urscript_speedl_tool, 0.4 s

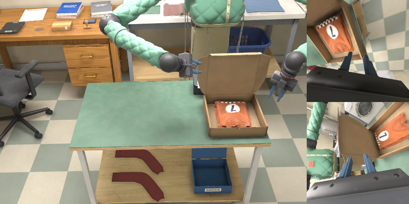R 188 857 1334, 72 48 50, -1 73 -68, 34. L 553 984 1247, -27 96 -2, 82 22 -54, 34. Base. Camera 1165, -2 62 78, 100 4 0

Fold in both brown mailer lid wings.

speedl(in_tool([-0.065, -0.011, -0.023, -0.38, 0.01, -0.39]), a=5) # right
rq_move(176) # right
speedl(in_tool([0.060, -0.012, -0.072, 0.21, -0.17, 0.52]), a=5) # left
rq_move(176) # left
set_base([0.000, 0.000, 0.000])
